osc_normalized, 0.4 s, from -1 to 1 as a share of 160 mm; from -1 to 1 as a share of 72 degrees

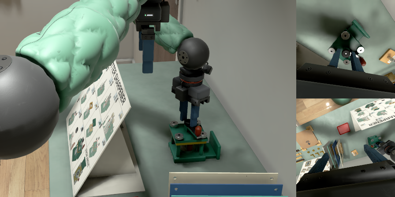R 722 -85 443, 0 0 -100, 0 100 0, 110. L 874 198 121, 0 0 -100, 56 -83 0, 32. Camera 646 -1041 845, 8 88 -46, 100 -7 2

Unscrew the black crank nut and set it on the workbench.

[0.000, 0.000, 0.000, 0.000, 0.000, 0.000, -1.00, 0.001, -0.001, -0.001, -0.001, 0.001, -0.599, 0.74]
